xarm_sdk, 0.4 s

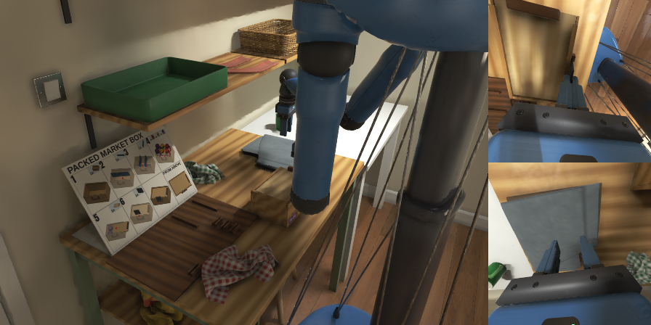R 573 -276 156, 0 0 -100, -33 95 0, 40. L 288 -47 149, 0 0 -100, -98 -21 0, 3. Base. Camera -367 870 815, 63 -61 -48, -69 -72 0
right.set_servo_cartesian([572.8, -276.0, 155.7, 179.9, 0.2, -160.9])
right.set_gripper_position(363)
left.set_servo_cartesian([288.2, -47.2, 149.3, 179.9, -0.1, -77.7])
left.set_gripper_position(26)
base.move(0.0, 0.0, 0.0)

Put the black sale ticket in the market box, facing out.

right.set_servo_cartesian([572.8, -276.1, 155.6, 179.9, 0.2, -160.9])
left.set_servo_cartesian([288.5, -47.5, 147.1, 179.9, -0.1, -77.7])
left.set_gripper_position(0)
base.move(0.0, 0.2, 0.0)
